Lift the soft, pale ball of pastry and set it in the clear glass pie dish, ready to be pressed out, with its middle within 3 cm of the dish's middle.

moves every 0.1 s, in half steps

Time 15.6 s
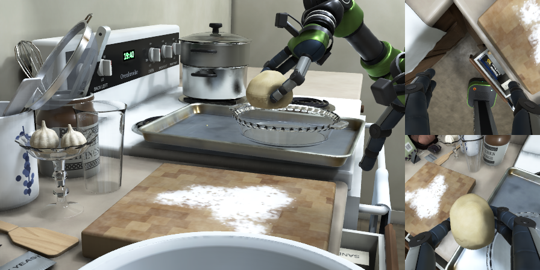C516 R533543488438576484475500597047t500468646i512532647m488532647e627544548 L564553395500600500455500589126t500575645i512426647m488426647e644513425

R548502628500512500500
R548506628500510500500
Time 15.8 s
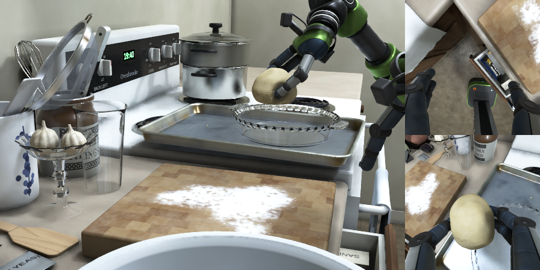C516 R536544498437576485478500598047t500468646i512532647m488532647e633547553 L564553395500600500455500589126t500575645i512426647m488426647e644513425

R547512626500510498500
R544516618500510498500
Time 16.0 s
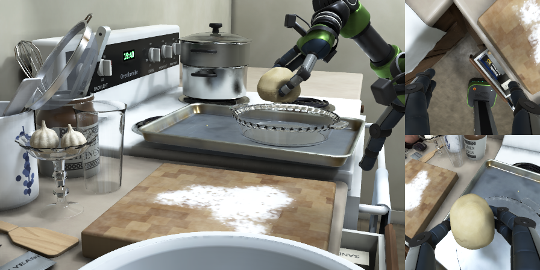C516 R540545509437577487481501598047t500468646i512532647m488532647e639549558 L564552395500600500455500589126t500575645i512426647m488426647e644513425

R537516598
R529516574502504500500
